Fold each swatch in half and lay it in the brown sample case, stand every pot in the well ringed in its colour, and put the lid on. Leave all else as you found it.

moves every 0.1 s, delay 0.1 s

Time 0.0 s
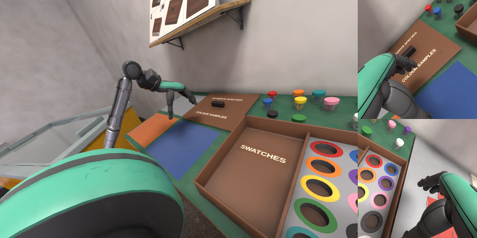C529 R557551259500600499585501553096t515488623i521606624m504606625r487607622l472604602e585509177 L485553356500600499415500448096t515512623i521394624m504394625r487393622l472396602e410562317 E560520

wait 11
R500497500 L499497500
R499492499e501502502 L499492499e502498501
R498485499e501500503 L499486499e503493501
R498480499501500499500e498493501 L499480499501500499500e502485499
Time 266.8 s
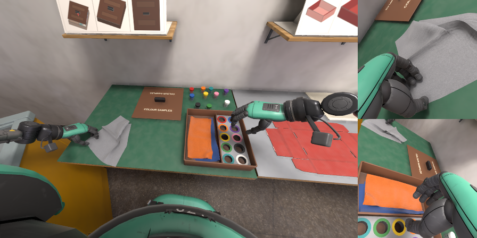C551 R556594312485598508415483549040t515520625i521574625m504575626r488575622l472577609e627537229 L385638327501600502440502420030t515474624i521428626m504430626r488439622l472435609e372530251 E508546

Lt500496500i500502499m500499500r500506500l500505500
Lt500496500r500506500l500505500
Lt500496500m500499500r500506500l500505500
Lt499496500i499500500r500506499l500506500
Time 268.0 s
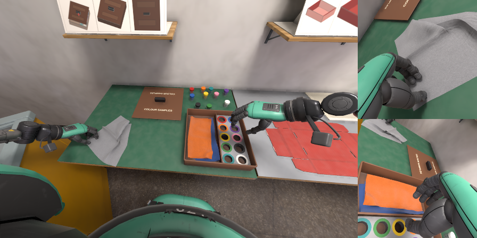C551 R556594313485598508415483549040t515520625i521574625m504575626r488575622l472577609e627537229 L384638326500600501440500420021t516464626i521426626m504428625r488453621l473451609e372530251 E508546

hold
Li500502500r499493501l499495500
Lt501484495i500508499m500504500r500482500l500482500
Lt501476491i500511498m500506499r500484500
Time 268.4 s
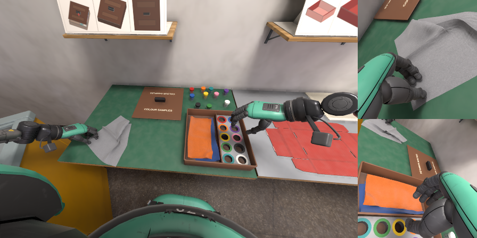C551 R556594313485598508415483549040t515520625i521574625m504575626r488575622l472577609e627537229 L384638326500600500440500420019t515462627i521427626m504428625r487451621l473451609e372530251 E508546

Lt502473489i500512497m500507498
Lt502481492i500509498m500506499r500498500l500497500
hold
Lt502491496l500501500
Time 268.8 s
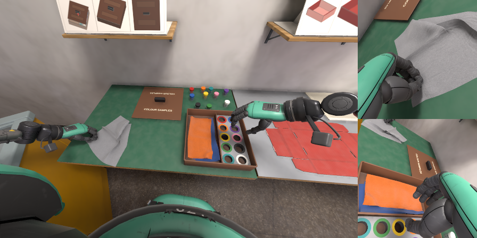C551 R556594312485598508415483549040t515520625i521574625m504575626r488575622l472577609e627537229 L385638326500600501440501420000t515442620i521435624m504435624r487436621l473434610e373530251 E508546

Lt500510504i500499501m500500501r500502500l500503500
Li500502501m500503501r500505500l500506500
Lt500509503l500506500
Li500503500m500504500r500505500l500506500
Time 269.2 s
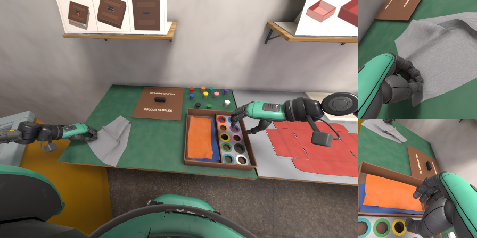C551 R556594312485598508415483549040t515520625i521574625m504575626r488575622l472577609e627537229 L385638327501600501440501420000t515450624i521436625m504437625r487440621l472438610e373530251 E508546

Li500504500m500505500r500505500l500506500
Li500504500m500505500r500505500l500506500
Lt500501500m500505500r500502500l500505500
L499500498500500500500t500510500i500509500m500502500r500499500l500496499
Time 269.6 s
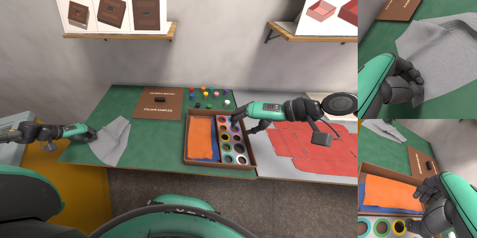C551 R556594312485598508415483549040t515520625i521574625m504575626r488575622l472577609e627537229 L385638327501600501440501420000t515453624i521437626m504442625r487445621l472445610e372530251 E508546

L499495498t500508500i499512499m500503500r501500500l500497499
L500490499501499499500t500511500i499507499m500497500r500495500l499493500
L501485501t500505500i500501499m500499500r500498500l500496500
L502486501501499499500t500506500i500494500m500495500r500495500l500495500
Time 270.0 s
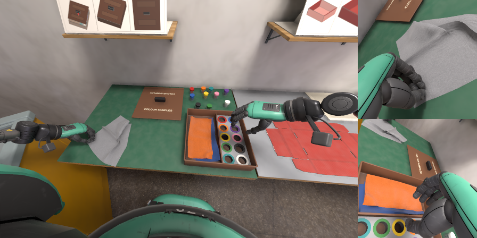C551 R556594312485598508415483549040t515520625i521574625m504575626r488575622l472577609e628537228 L385636326501600502440502420000t515461624i521447625m504445625r488444621l472442609e373528250 E508546

L502489502i500493500l501496500
L504493506501500499500t500505500i500493500m500495500r500495500l500495500
L507495510t500504500i500494500m500496500r500496500l500496500
L510497515t500505500i500495500m500495500r500495500l500495500
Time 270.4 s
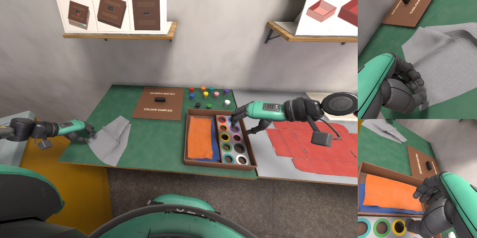C551 R556594312485598508415483549040t515520625i521574625m504575626r488575622l472577609e627537229 L386631328503600503441504419014t515468624i521439625m504439625r488438621l472436609e373525250 E508546

L513498518500499500500t500505500i500495500m500495500r500495500l500496500
L514498520t500505500i500495500m500495500r500495500l500495500
L515498521t500507500i500493500m500493500r500493500l500493500
L513499520l500495500
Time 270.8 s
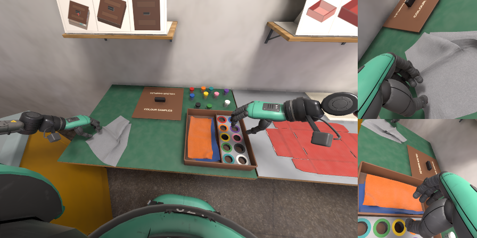C551 R556594312485598508415483549040t515520625i521574625m504575626r488575622l472577609e627537229 L391630336503600504442505419026t515474624i521432625m504432625r488432621l472430609e373530253 E508546

L511501518500500501500
L509505514
L508510511500500500500
L505513507
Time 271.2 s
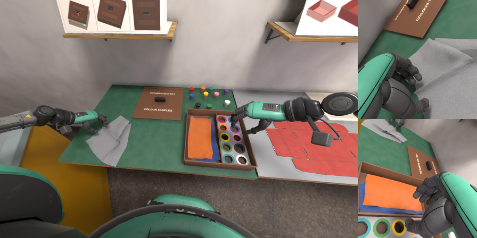C551 R556594312485598508415483549040t515520625i521574625m504575626r488575622l472577609e627537229 L396631342502600504441504419035t515478624i521428625m504428625r488427621l472426609e373536254 E508546

L503514504
L501513501
L500512499
L500508499
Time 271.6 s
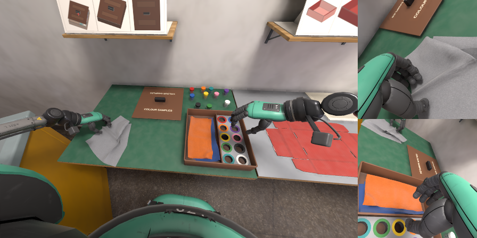C551 R556594312485598508415483549040t515520625i521574625m504575626r488575622l472577609e627537229 L397636344503600503441504419035t515478624i521428625m504428625r488427621l472426609e374544254 E508546

L500504499
hold
Li500499500l500501500
Lt500496500i500503500m500505500r500505500l500505500
hold
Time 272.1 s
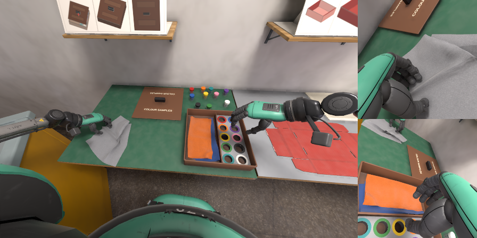C551 R556594312485598508415483549040t515520625i521574625m504575626r488575622l472577609e627537229 L397638344502600504441504419035t515478624i521428625m504428625r488427621l472426609e374545255 E508546

Li500504500m500505500r500505500l500505500
Lt500496500i500503500m500505500r500505500l500505500
Li500503500m500505500r500505500l500505500
Lt500496500i500503500m500505500r500505500l500505500
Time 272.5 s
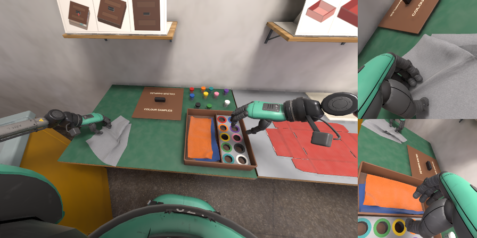C551 R556594313485598508415483549040t515520625i521574625m504575626r488575622l472577609e627537229 L397638344502600503441504419029t515477624i521432625m504434625r488434621l472432609e374545255 E508546

Lt500495500i500503500m500505500r500505500l500505500
Li500503500m500505500r500505500l500505500
Lt500499500i500503500m500505500r500505500l500505500
Li500503501m500505500r500505500l500505500
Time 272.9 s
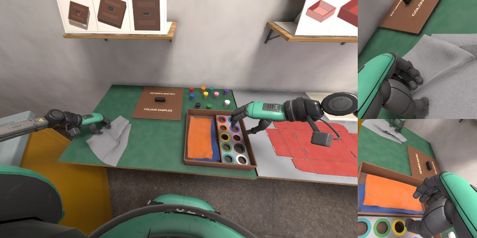C551 R556594313485598508415483549040t515520625i521574625m504575626r488575622l472577609e627537229 L397638344502600503441504419023t515476625i521436625m504440625r488440622l472439609e374544255 E508546

Li500504501m500505500r500505500l501505500
Li500505500m500505500r500505500l501505500
Li500507500m500506500r500505500l500505500
Li500507500m500506500r500505500l500505500
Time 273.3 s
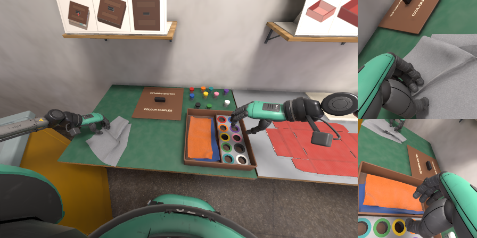C551 R556594312485598508415483549040t515520625i521574625m504575626r488575622l472577609e627537229 L397638344502600504441504419019t515477625i521439626m504447626r488446622l473445609e374545255 E508546

Li500507500m500505500r500505500l500504500
Li500508499r500504500
Li500509498
Lt500488499i500506498m500503499
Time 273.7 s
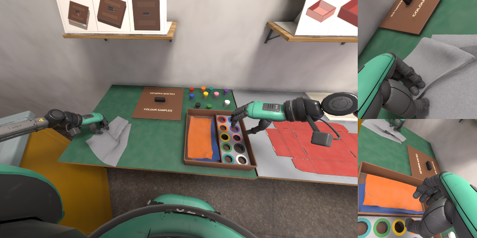C551 R556594312485598508415483549040t515520625i521574625m504575626r488575622l472577609e627537229 L397638344502600504442504419013t515478625i521446626m504452626r487452622l472450609e374545255 E508546

Lt501480496i499507497m501504497
Lt502473493i499508496m501506497
Lt502475493i499508497
hold
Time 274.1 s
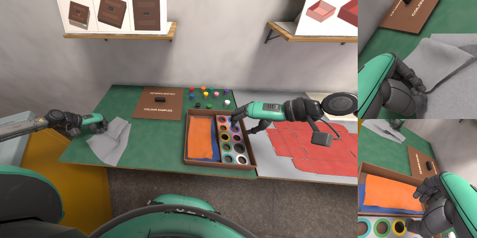C551 R556594313485598508415483549040t515520625i521574625m504575626r488575622l472577609e627537229 L397638344502600504441504419000t515469624i520454624m504455624r487453622l472451609e374545255 E508546

hold
Lt502481494i499510496
L499505500
hold
Li501511495
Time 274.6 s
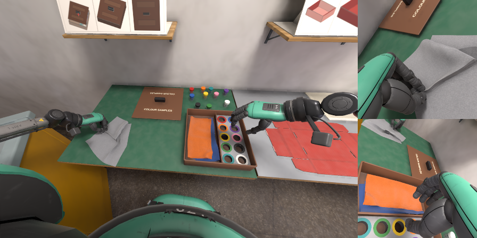C551 R556594313485598508415483549040t515520625i521574625m504575626r488575622l472577609e627537229 L397637344502600504442505419000t514466624i519452625m504455625r487453622l472451609e374545255 E508546

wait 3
Lt502483494
hold
hold
L500504499
L499502499
L499501499
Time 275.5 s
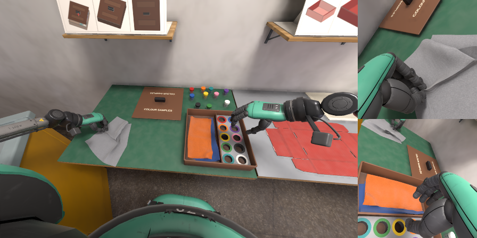C551 R556594312485598508415483549040t515520625i521574625m504575626r488575622l472577609e627537229 L397637344502600504442505419000t515464623i522451625m504455625r487453622l472451609e374545255 E508546

L500500499
L500498499
L500497499
L500495499
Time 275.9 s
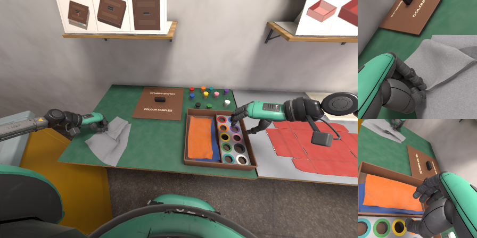C551 R556594312485598508415483549040t515520625i521574625m504575626r488575622l472577609e627537229 L397637344502600504441504419000t515464623i522451625m504454625r487453622l472451609e374544254 E508546

L500494500
L500492500
L501491500
L501489500
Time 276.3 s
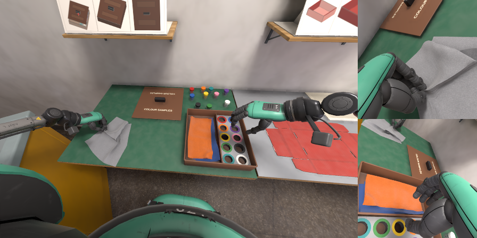C551 R556594312485598508415483549040t515520625i521574625m504575626r488575622l472577609e627537229 L397634344502600504441504419000t515464623i522451625m504454625r487453622l472451609e374541254 E508546

L500488500
L500486500
L500486500
L500489500
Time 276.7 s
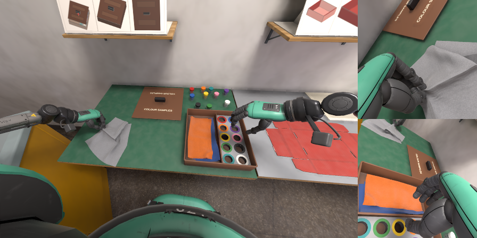C551 R556594312485598508415483549040t515520625i521574625m504575626r488575622l472577609e627537229 L397630344502600504441504419000t515464623i522451625m504454625r487453622l472451609e373537254 E508546

hold
hold
hold
hold
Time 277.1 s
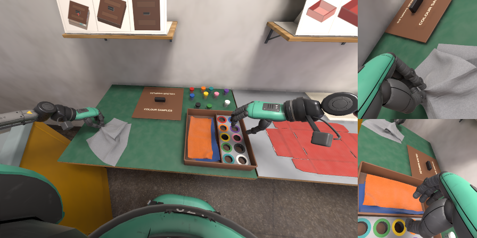C551 R556594312485598508415483549040t515520625i521574625m504575626r488575622l472577609e627537229 L397627344503600504441504419000t515464623i522451625m504454625r487453622l472451609e373535254 E508546

R498500500502500499500t500499500i500501500l500501500 L504496501500502500500
R495500501503499499500t500498500i500502500m500502500r500502499l500502500 L507492502500503500500
R493499501504499498500 L510489503500504500500
R493499501504498498500t500498500r500502500l500502500 L510489503500505500500
R492499501504498498500t500498500i500501500m500501500 L511488503500506500500
